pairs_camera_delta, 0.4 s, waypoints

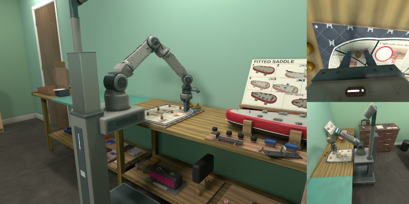R 247 54 1517, 3 98 21, -52 19 -83, 42. Base. Camera 421, -3 -98 -22

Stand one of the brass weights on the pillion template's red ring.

position x=-1 y=-20 z=-4 rotation rx=-0.1 ry=-0.9 rz=-0.2 | base forward=+0 left=+0 turn_left=-0.1
